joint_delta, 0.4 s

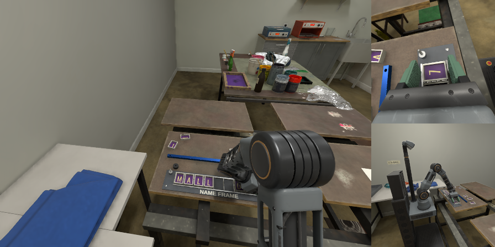R joints -12 27 124 -63 65 -32, 425 -79 32, 1 -82 -57, -100 -1 0, 61. Torso joints 386. Base. Head 9 37. Camera 26 179 628, 78 12 -61, 15 -99 0

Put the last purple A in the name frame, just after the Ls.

R500487500505506488500 E499500
